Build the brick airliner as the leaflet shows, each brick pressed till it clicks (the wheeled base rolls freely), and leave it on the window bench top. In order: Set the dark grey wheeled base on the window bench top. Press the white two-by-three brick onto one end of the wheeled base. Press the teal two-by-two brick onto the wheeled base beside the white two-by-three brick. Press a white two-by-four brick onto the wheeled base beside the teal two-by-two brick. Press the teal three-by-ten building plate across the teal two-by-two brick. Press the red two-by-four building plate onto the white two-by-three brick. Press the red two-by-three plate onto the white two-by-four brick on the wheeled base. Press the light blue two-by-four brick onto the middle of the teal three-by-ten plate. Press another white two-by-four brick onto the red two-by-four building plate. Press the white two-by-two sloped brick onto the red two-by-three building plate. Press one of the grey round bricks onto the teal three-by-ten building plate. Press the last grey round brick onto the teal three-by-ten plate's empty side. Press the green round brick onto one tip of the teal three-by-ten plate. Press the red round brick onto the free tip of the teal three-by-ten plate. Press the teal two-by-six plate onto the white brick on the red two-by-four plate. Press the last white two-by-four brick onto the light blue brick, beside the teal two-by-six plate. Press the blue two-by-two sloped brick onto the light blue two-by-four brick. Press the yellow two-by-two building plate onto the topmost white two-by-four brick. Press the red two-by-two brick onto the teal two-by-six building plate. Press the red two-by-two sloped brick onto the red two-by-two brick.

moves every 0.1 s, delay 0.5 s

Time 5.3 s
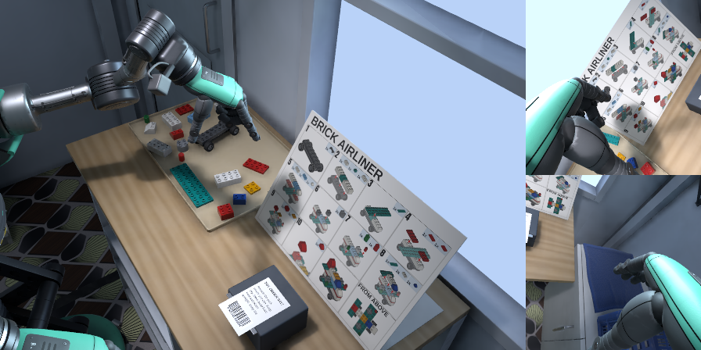C544 R453636307501600501600499506096t515488623i521606624m504606625r487607622l472604602e379650274 L483639423501600500400501494071t515512623i516395624m506456579r490460572l479462566e419646474

Rt556579471i505534477m500532489r497520491l494509493 Lr500500498
Rt522590454i505529477m500538480r496533479l490515487 Lr500500498l500499499
Rt491570459m501525485r496525482l490516485
Rt480540476m501512489l493511488
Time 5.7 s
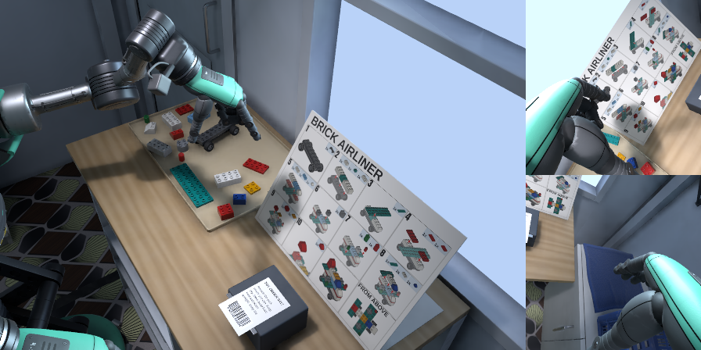C544 R453636307501600501600499506096t522491624i521606624m504607625r487607621l472604602e379650274 L483639423501600500400501494072t515512623i516395624m506456574r490460569l479462561e419646474

Rt489513492i499499501m500503496r499500500l497503496
Rt494498504i494479517m499483512r500491508l499500499
Rt492483511i490447529m499434519r502453520l502481513
Rt483469511i491422523m501401490r505413499l508445514
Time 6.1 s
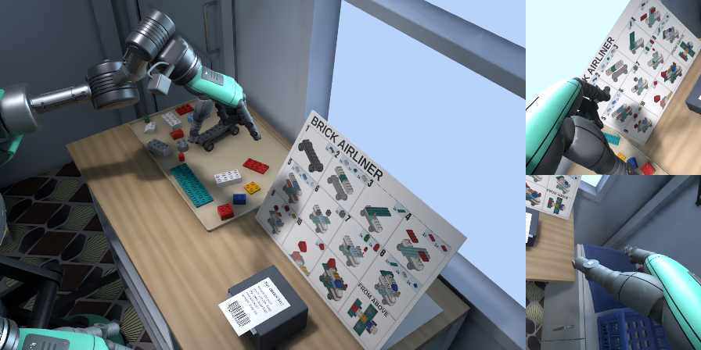C544 R453636307501600501600499506043t573586585i526641601m504648608r484638604l464616593e379650274 L483639423501600500400501494072t515512623i516395624m506456574r490460567l479461560e419646474

Rt472458503i497432508m502415461r507411462l516422487
Rt469460494i500459499m503456455r506445446l514438461
Rt477472493l512472459
Rt489487496i500496499l504496478
